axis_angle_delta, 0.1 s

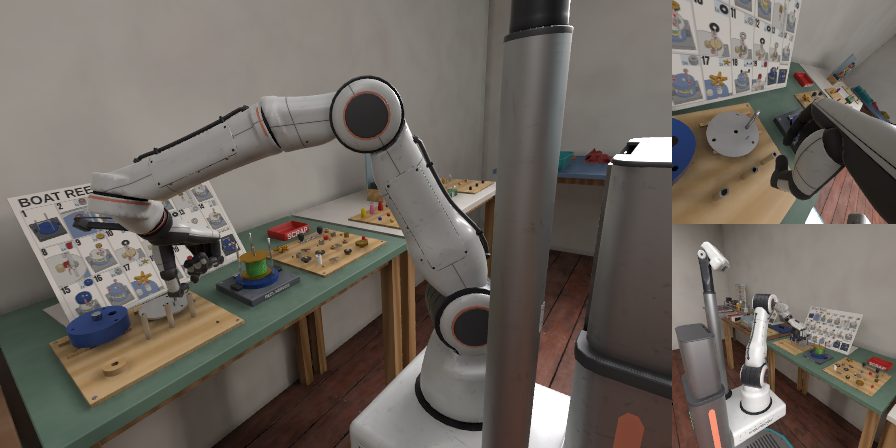R 587 227 72, 3 -6 -100, 52 -85 7, 10, tips 24 44 155, 25 89 157, 9 62 106, -14 57 94, -31 56 84. Base. Camera -160 533 426, 66 -69 -30, -74 -67 -8

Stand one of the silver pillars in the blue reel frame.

position: 0.1 0.1 -0.9; gripper: 1.0; thumb: 0.0 0.0 0.0; index: 0.0 0.0 0.0; middle: 0.0 0.0 0.0; ring: 0.0 0.0 0.0; little: 0.0 0.0 0.0
base: 0.0 0.0 0.0
